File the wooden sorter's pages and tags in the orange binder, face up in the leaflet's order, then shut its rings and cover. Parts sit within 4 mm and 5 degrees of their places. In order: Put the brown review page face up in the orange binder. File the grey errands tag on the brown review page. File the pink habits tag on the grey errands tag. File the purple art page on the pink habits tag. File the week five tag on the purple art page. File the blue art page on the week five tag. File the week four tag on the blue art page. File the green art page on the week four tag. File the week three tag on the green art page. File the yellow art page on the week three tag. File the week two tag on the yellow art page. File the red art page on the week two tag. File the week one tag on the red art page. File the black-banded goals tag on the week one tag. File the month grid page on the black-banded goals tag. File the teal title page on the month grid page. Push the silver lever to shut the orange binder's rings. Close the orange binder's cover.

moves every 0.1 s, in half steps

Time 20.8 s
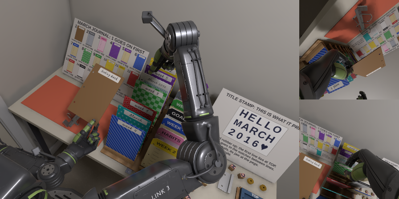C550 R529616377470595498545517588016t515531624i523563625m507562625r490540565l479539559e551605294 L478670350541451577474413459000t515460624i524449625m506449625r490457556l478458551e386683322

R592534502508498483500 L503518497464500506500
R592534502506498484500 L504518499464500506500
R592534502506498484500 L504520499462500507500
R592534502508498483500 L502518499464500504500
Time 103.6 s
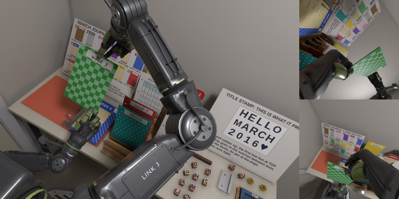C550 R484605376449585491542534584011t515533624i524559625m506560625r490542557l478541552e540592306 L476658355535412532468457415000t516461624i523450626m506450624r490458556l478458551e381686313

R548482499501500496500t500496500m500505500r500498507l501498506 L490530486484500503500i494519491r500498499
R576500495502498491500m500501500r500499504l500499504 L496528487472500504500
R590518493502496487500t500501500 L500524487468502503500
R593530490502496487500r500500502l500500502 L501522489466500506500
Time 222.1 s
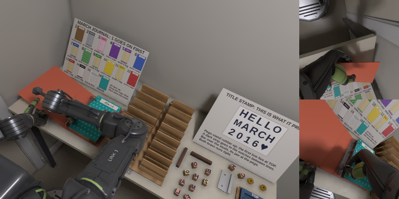C550 R453698371493599485548516586000t509540623i517557625m506544565r490542558l478541552e512636322 L412696380500512599500401512042t515482624i524425625m506425625r490459566l479461559e353681302

Rt506487502i498510501m500499507r500500505l501498506
Rt504493501m500500504r500500503l500500503
Ri499502501r500500502l500501503
Rm500500502r500500502l500500502 Lm500502499
Rm500500502r500500502
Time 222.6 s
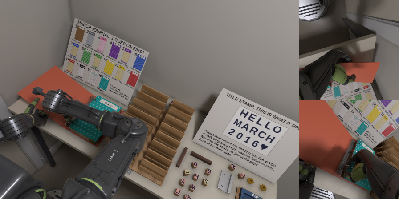C550 R453698371493599485548516586009t514530624i515565626m506543570r490541563l478540558e512636322 L412696380500512599500401512041t515482624i524425625m506425625r490459566l479461559e353681302

Rm500500502r500500502 L499496498501500502500
Rt501499500m500500502l501500501 L492486500505500511500
R502498501i500500499m500500502r500500502l501500501 L487474504512502519500
R503498503m500500502r500499501 L498462499518504526500e503500516
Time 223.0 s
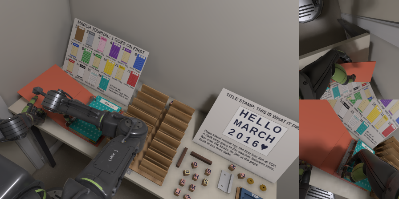C550 R453698371493599485548516586010t515529624i515564625m506543572r490541565l479540559e512636322 L411692381500505600511401505041t515482624i524425625m506425625r490459566l479461559e352681303

R504496505m500500502r500499501l500499501 L512454492519504530500e518506518
R503482503 L525452486522502531500e534510515
R506462498 L534454482522500531500e545514512
R519442488502500499500 L540458480522500531500
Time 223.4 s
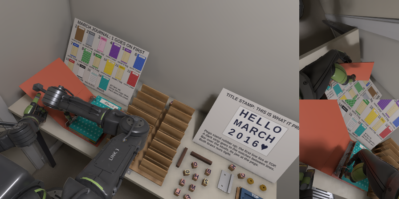C550 R454693372493599485548516586010t515529624i515565625m506543574r490540566l478539560e513634323 L416682378502490599533406490041t515482624i524425625m506425625r490459566l479461559e359682306

R538430481504500499500 L544460479522500531500m500501500e557516496
R560438470504500499500 L547464476522498531500e560514483
R579454463506498498500 L549470475520500532500e553510489
R586464458506498498500 L549474475516504535500e540506501
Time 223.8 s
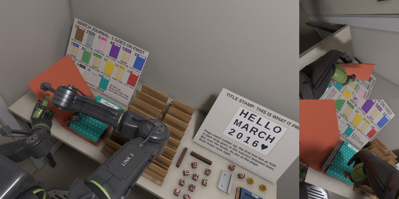C550 R468681365494599489547512587010t515529624i515565625m506543574r490540566l478539560e526628317 L427675373507476597555420476041t515482624i524425625m506426625r490459566l479461559e371685304

R584468459504498499500 L547478476513508536500m500501501e529504508
R582466459503498497500 L547482476512510534500m500500501e526502509
R582466459505498496500 L545488476512510534500e521500508
R582464459506498498500 L542496479514510533500e517500510
